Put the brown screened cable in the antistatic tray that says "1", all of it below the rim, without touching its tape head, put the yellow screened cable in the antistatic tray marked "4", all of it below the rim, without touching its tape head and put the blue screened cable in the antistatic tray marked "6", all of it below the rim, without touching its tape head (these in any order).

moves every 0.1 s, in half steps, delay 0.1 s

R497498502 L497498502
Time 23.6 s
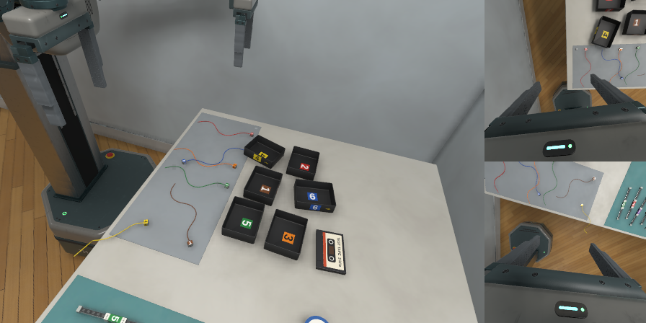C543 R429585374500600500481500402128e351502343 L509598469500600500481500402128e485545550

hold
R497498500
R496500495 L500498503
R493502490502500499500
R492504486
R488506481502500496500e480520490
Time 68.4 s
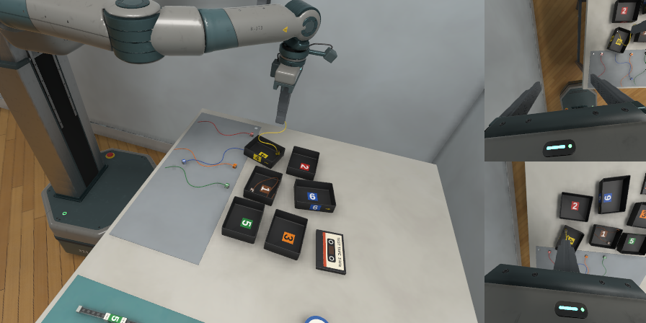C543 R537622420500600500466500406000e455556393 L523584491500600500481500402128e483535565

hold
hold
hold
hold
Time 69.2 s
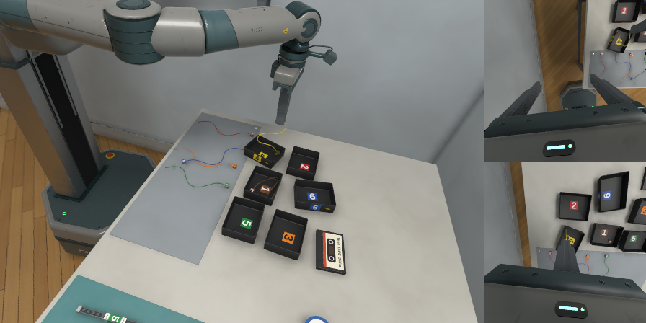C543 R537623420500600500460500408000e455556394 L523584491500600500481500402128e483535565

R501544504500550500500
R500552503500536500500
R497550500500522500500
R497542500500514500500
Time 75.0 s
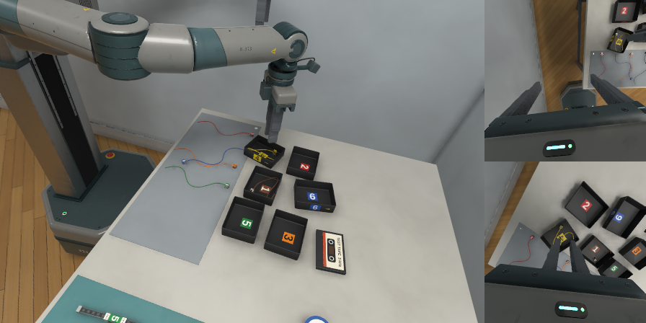C543 R531632414500600500520500402024e450560384 L523584491500600500481500402128e483535564

hold
R499502498500512500476
R499508496500528500500
R500516490500552500500
R501524484500572500500
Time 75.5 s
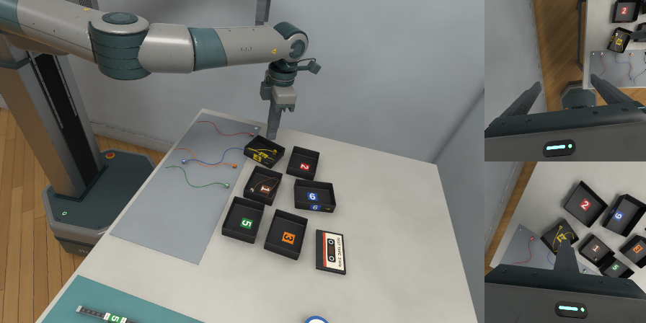C543 R531632413500600500514500401000e450560384 L523584491500600500481500402128e483535564

R503528480500584500500
R503530480500588500500
R502532483500580500500
R500536487500568500500
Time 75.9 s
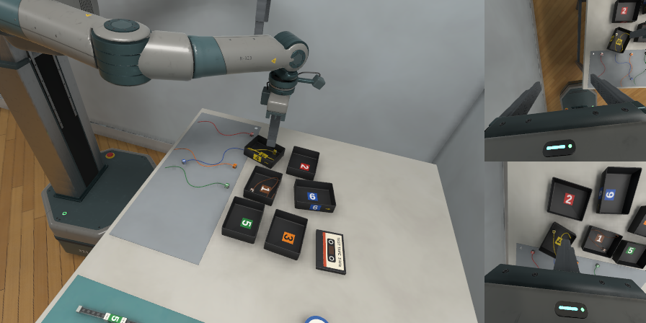C543 R532636411500600500472500404000e450563384 L523584491500600500481500402128e483535564

R500540493500546500500e503522513
R498540494500528500500
R495540496
R495538496
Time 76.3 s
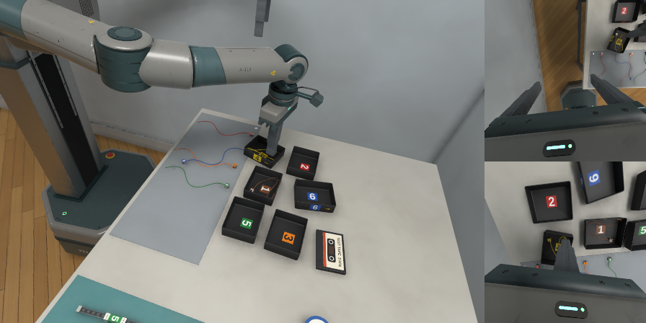C543 R532643409499600500445500417000e450566385 L523584491500600500481500402128e483534564

R495534496
R495530496
hold
R497510500
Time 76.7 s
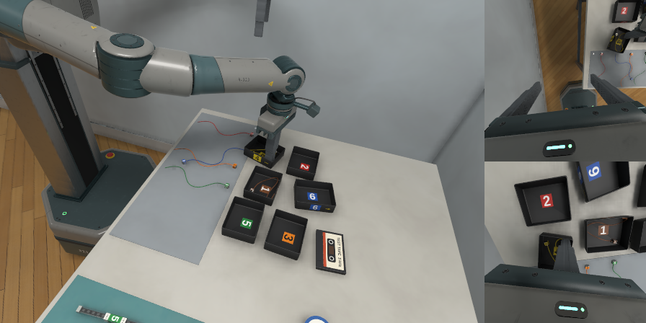C543 R532649408499600501443500418000e450570385 L523584491500600500481500402128e483534565

hold
R496496501
R497484502
R497468500
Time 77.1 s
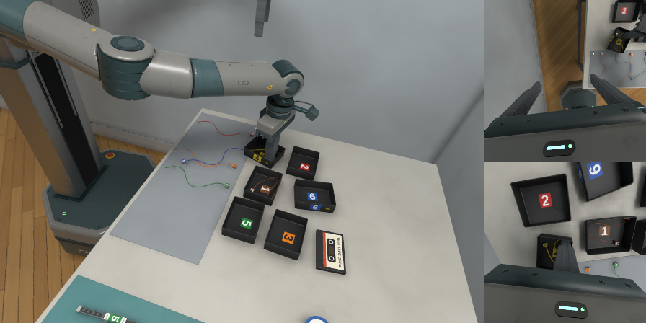C543 R532651408499600501443500418000e450571385 L523584491500600500481500402128e483534565

R498444501
R498424504
R493416518e504458502
R490418533e508454507
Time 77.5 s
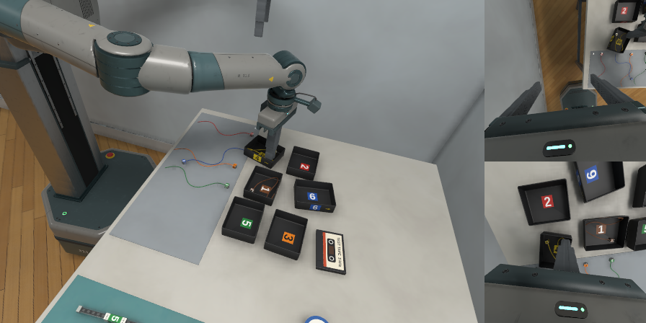C543 R532644408500600501443500418000e450567384 L523584491500600500481500402128e483534565

R488434540
R489452538
R491472527
hold
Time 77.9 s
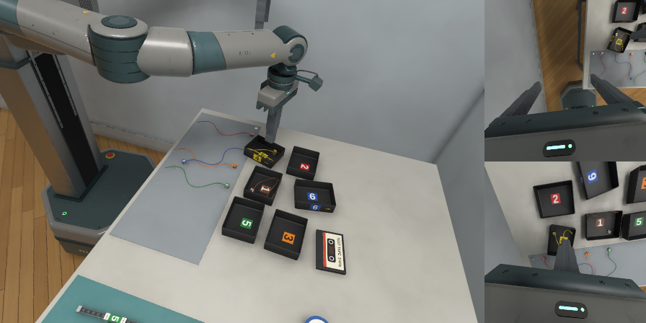C543 R530633413500600500443500418000e450560384 L523584491500600500481500402128e483535565

R495494506500500500500
hold
R498498501
hold
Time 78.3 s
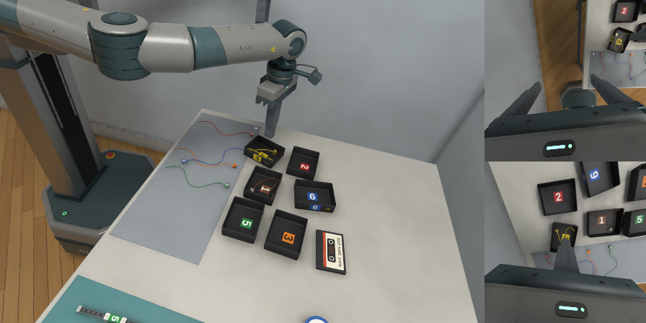C543 R530631415500600500443500418000e450560384 L523584491500600500481500402128e483535564

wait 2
R497500490500510500513
R498500474500524500500
R500504447500548500500
R503508422500570500500
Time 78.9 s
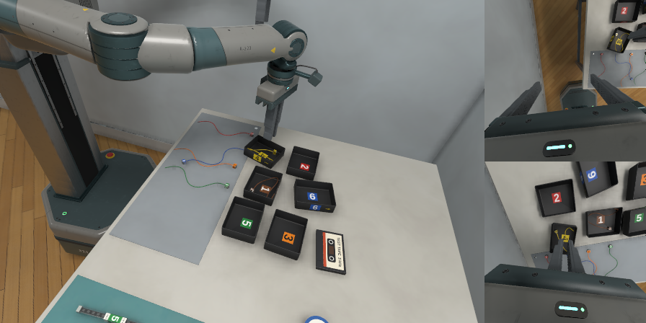C543 R530631414500600500439500421013e450560384 L523584491500600500481500402128e483534565

R504512404499586498500
R504512394499596498500
R506512390499600498500e492510489
R505512388499600498500e499508496
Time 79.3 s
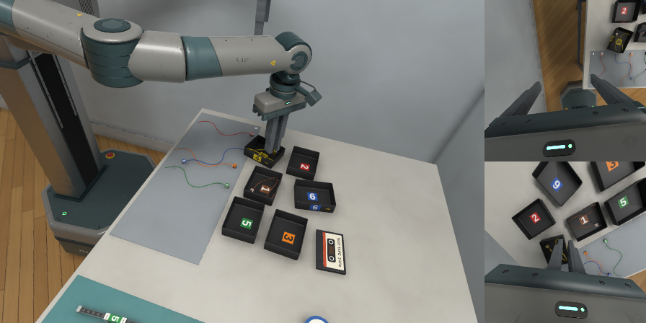C543 R531633400500600500412500453013e448561380 L523584491500600500481500402128e483534565

R505514388499600498500e501504502
R503516392498596497500e498510501
R504520409498582494500
R501528429498562494500
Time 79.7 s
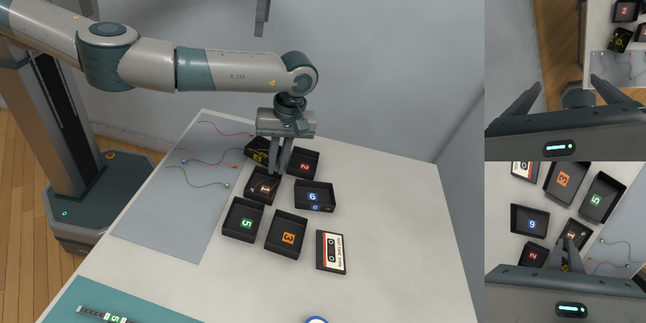C543 R533636382500600500400500507013e447562378 L523584491500600500481500402128e483535565

R499536456498538494500
R499536476
R498526491498508497500
R498514497
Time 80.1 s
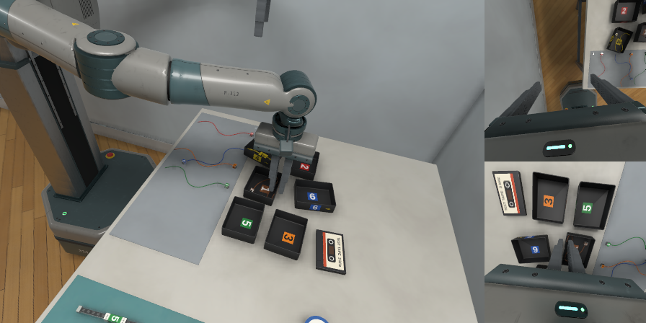C543 R533641372503600499406503534013e445565376 L523584491500600500481500402128e483534565

hold
hold
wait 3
R496496505
hold
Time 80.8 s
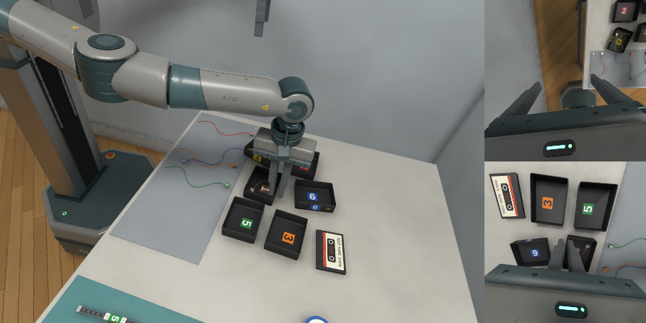C543 R533643372504600498406504535013e445566376 L523584491500600500481500402128e483534565

hold
hold
R498502501
R498508501499500498500
R498516501
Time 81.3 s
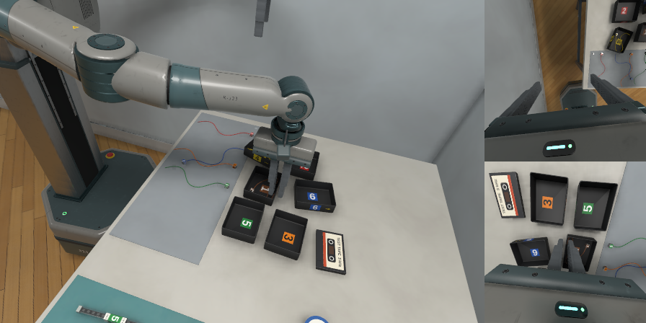C543 R533643372504600498406504535013e445566376 L523584491500600500481500402128e483534565

R498518501
R497514502
hold
hold
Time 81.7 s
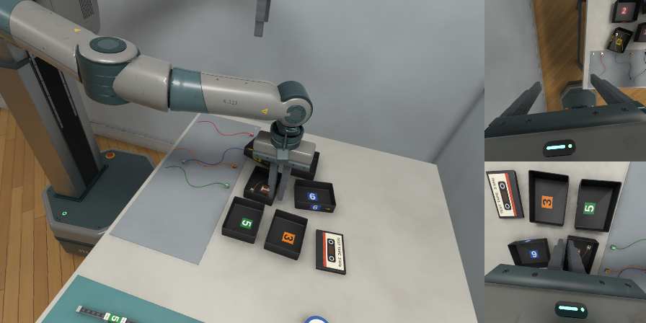C543 R533646372504600498406505535013e445568377 L523584491500600500481500402128e483534565

hold
hold
R497504502
R497510502500500497500
R497516502
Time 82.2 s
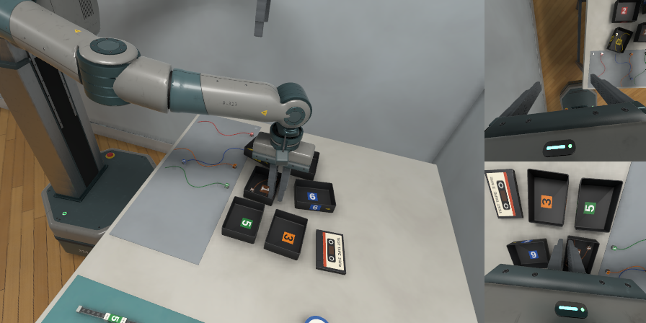C543 R533647372504600498406505535013e445568377 L523584491500600500481500402128e483534565

R496518501
hold
hold
R497490502
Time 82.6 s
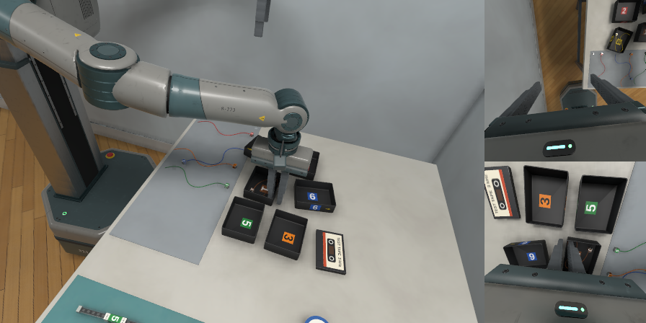C543 R533650372505600498407506535013e445570376 L523584491500600500481500402128e483534565

R495474504500500503500
R495452504
R496432505
R503420508
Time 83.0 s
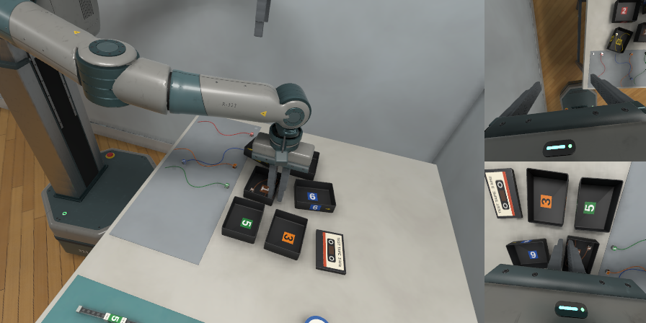C543 R533646372504600498406505535013e445569376 L523584491500600500481500402128e483534565

R510416513e518456524
R519426518500500497500e520460530
R520444520499500496500
R515464516
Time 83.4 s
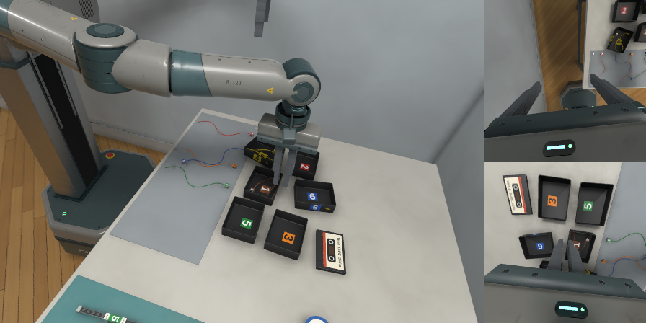C543 R536634374505600498407505535013e446562377 L523584491500600500481500402128e483535564

hold
hold
hold
hold
R491498512500490503503
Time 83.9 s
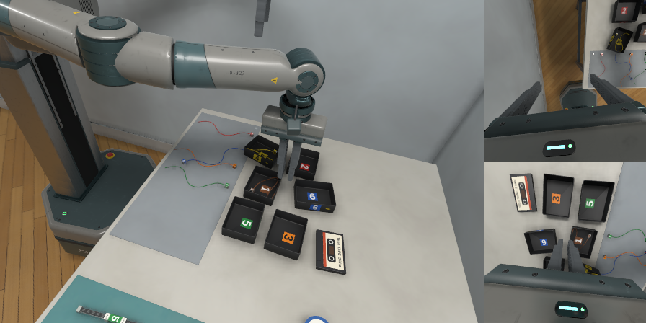C543 R537631375506600498407506535013e447560379 L523584491500600500481500402128e483535564

R485500527501476504500
R473504551502454509500
R463508571501436512500
R456510587500420510500
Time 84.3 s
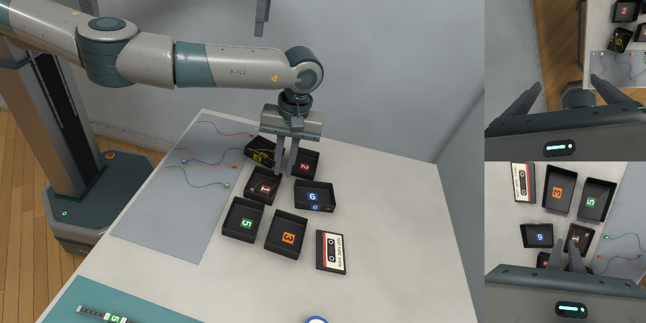C543 R535632380503600499402504520016e447560378 L523584491500600500481500402128e483535564

R453510594499412506500e489508486
R450510596500408503500e485506481
R450510599501408502500e489504486
R448512600501408502500
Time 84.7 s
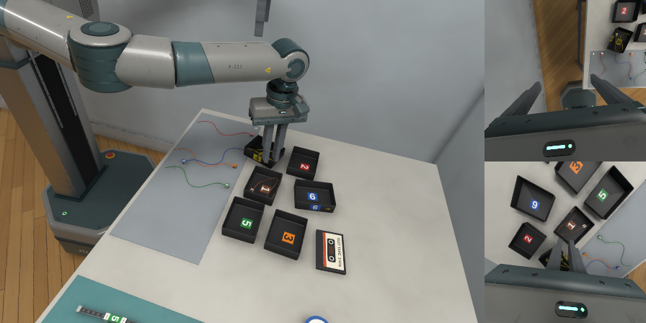C543 R528633395501600499404501473016e445561375 L523584491500600500481500402128e483534565

R450512599501408502500
R451512598501408502500
R453512594501412502500
R463508576501428502500
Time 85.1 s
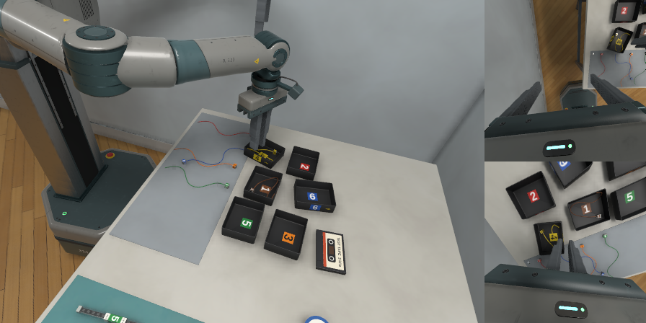C543 R521636410501600499430500429016e443562373 L523584491500600500481500402128e483535564

R471506557501448502500
R483502533501470502500e510498513
Re507496510
hold
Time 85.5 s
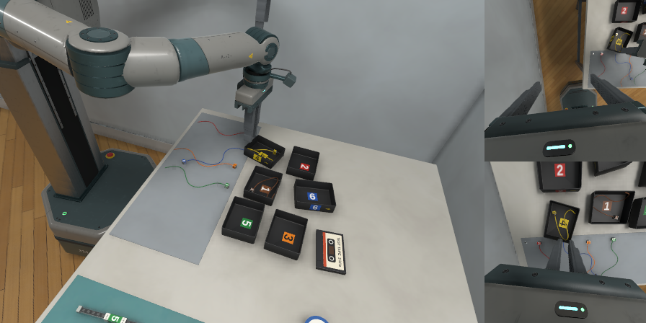C543 R517637419501600500453500412016e444563374 L523584491500600500481500402128e483535564

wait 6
R499498498
hold
hold
hold
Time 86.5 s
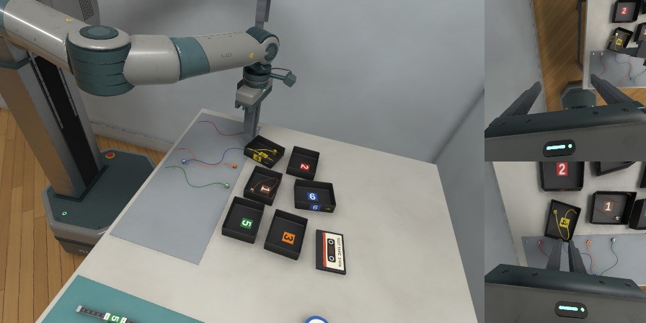C543 R517637419500600500454500411016e444562374 L523584491500600500481500402128e483535564

R484506509
R473518513
R463536518
R465552517
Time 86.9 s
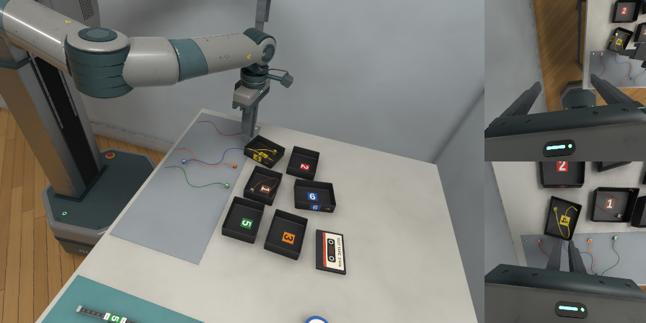C543 R514639420500600500453500411016e444563373 L523584491500600500481500402128e483535564

R475560514
R486558508
R494548502
R498536501
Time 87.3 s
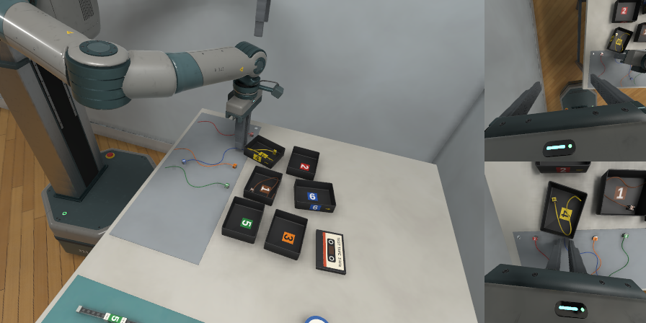C543 R511648422500600500453500411016e442568372 L523584491500600500481500402128e483535564

R498522501
hold
hold
hold
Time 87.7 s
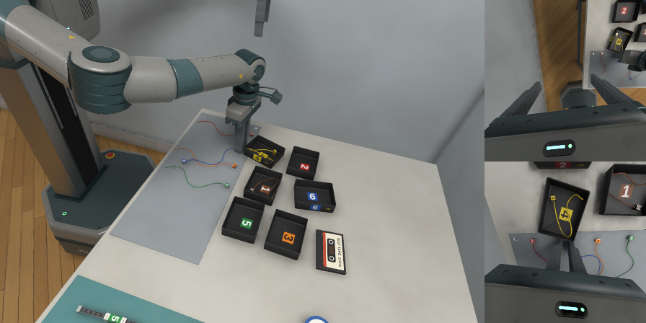C543 R511652422500600500453500411016e442571373 L523584491500600500481500402128e483535564

R498502501500500500484
hold
hold
hold
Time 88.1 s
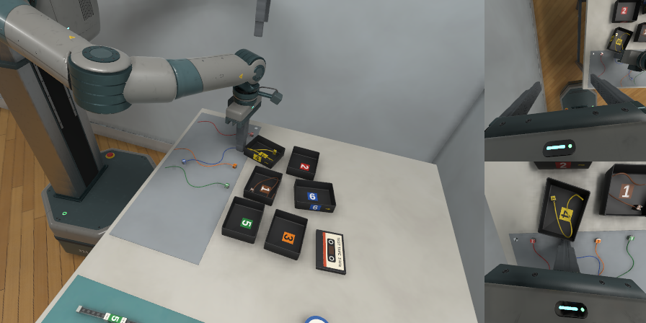C543 R511652422500600500453500412000e442571373 L523584491500600500481500402128e483535564

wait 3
R496480501
R494454499
R482418493e491456482
R468392484e481444469
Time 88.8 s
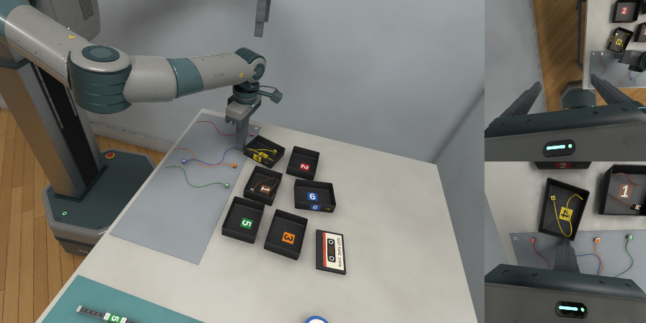C543 R511650422500600500453500411000e442570372 L523584491500600500481500402128e483535564

R447380473e470434455
R428376465
R413380456
R402384451
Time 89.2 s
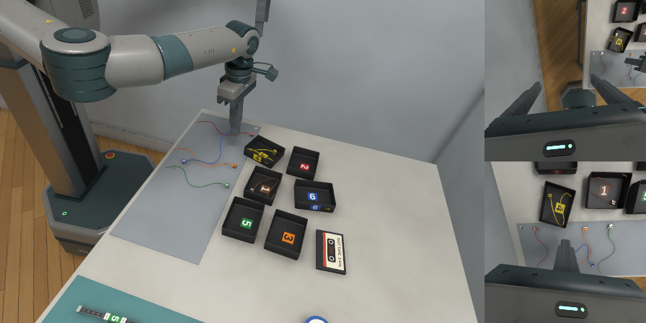C543 R504632418501600500453500411000e437560365 L523584491500600500481500402128e483535564

R397394448
R396406449
R402420451
R412432457
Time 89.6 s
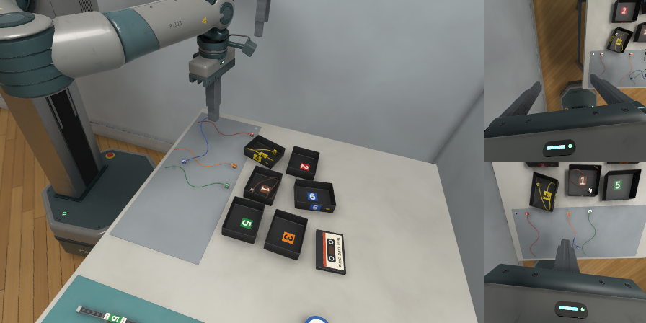C543 R489615410501600500453501411000e425552353 L523584491500600500481500402128e483535564

R429440466e448470464
R449442476
R475430487500498503500
R497418492
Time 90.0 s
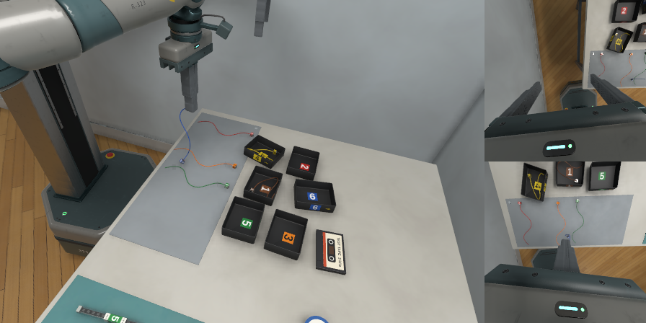C543 R477605404501600500453501412000e415547346 L523584491500600500481500402128e483535564

R520410493500496503500
R538412491500496500500
R557432486500494500500
R575456483
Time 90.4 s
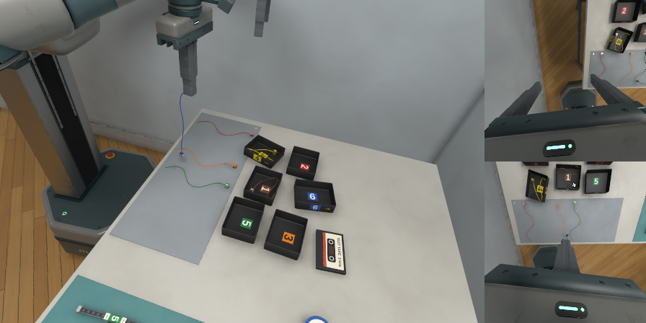C543 R479592402500600500455500411000e416541347 L523584491500600500481500402128e483535564

R594478478500496500500
R612492472499496498500e563492553
R629502467499496498500e571494564
R639504462499494498500e582494578
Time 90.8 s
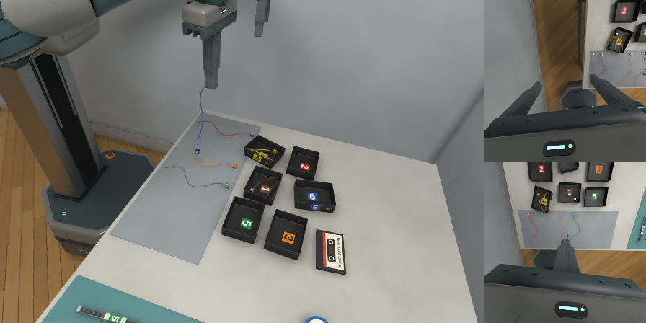C543 R493586399499600501457501410000e423539353 L523584491500600500481500402128e483535564

R642506462
R642506462498496497500
R627506466496496495500
R611504471
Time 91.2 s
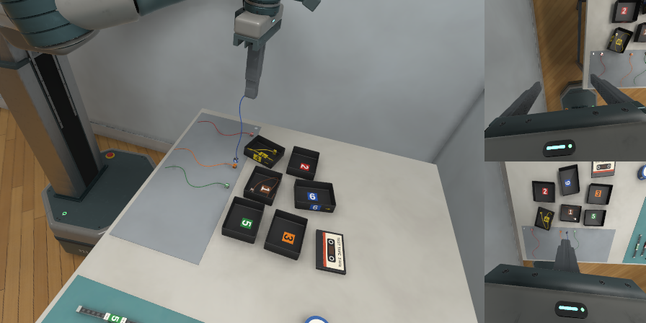C543 R515587392499600502460501408000e436538366 L523584491500600500481500402128e483534564

R596504474495496494500
R592504475493498488500
R599504472491496474500
R605506470488496464500
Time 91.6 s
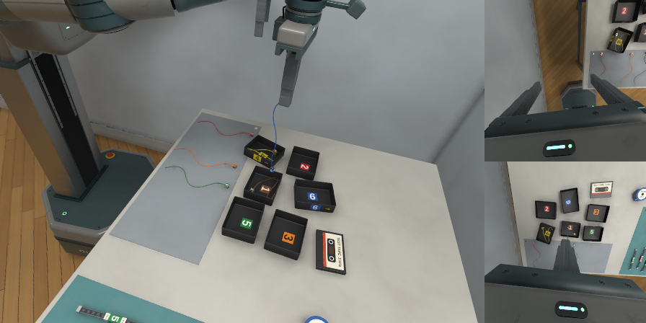C543 R533588388501600501461501408000e448537383 L523584491500600500481500402128e483534565

R604506471486496458500
R595506473487496460500
R579504478488496464500e507512510
R561504484491496472500e507512510
